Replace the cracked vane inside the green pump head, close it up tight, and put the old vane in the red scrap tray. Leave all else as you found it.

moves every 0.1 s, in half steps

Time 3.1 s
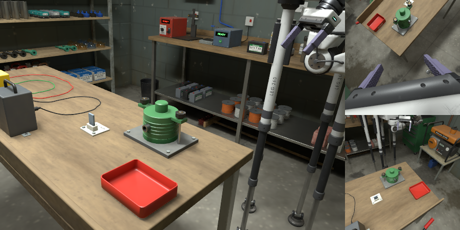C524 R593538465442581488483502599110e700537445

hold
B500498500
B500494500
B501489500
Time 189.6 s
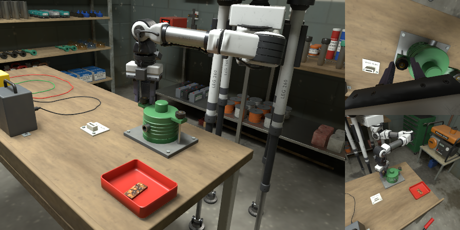C524 R481589471501600500599499488041e566535446

R500500500500382500500
R500498500500384500500e501488503
R500500500500384500500
R500500500500382500500
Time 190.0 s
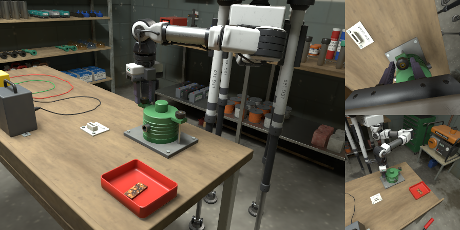C524 R481589471500600500576500565041e567532447

R500500500498382499500
R499500502500382500500
R499500502500384500500e499476508
R500500500500384500500
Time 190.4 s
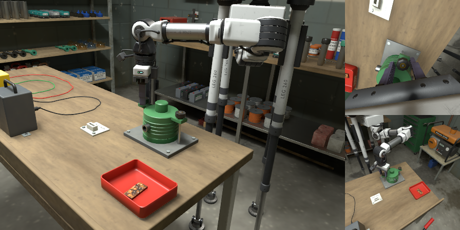C524 R480589471500600500503500600041e567526448

R500500500501382498500e498486505
R500500500500382500500e499496502
R500500500500382500500e500512496
R500500500498384499500
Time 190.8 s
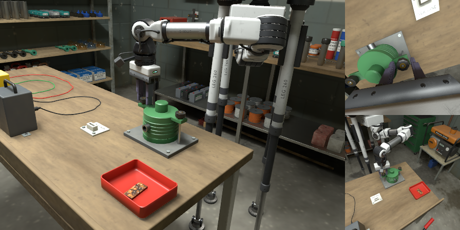C524 R481589471500600500428500569041e567525449

R500500500498384499500e498492504
R500500500498382499500e501506498
R500500500500382500500
R500500500500382500500e501502498
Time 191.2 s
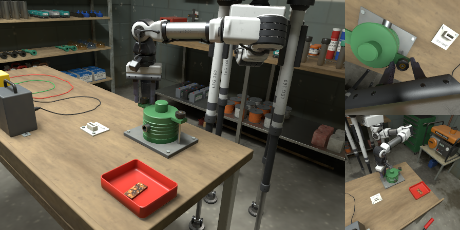C524 R481589471501600500400501493041e567524449

R500500500500382500500e501504498
R500500500500384500500
R500500500501390498500
R500498500501428498500
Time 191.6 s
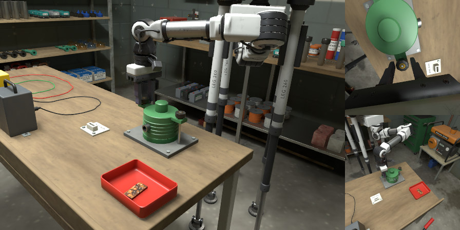C524 R481589471501600500435501424041e567522450

hold
R500502500500496500500
R500500500500500500480
R500500500
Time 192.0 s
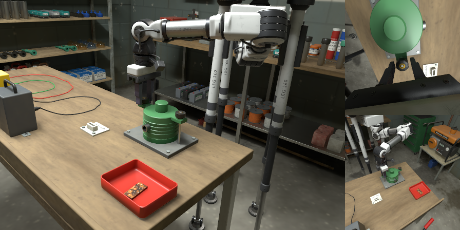C524 R481589471501600500439501421041e567521450

hold
hold
hold
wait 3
R498500499499546502500
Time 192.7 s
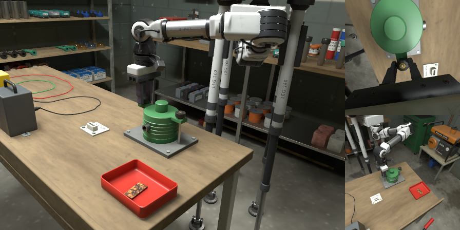C524 R481589471501600501439501421031e567521450

R499500497499594502500e500532489
R499500497499616502500
R499500497499616502500
R499500497501616503500
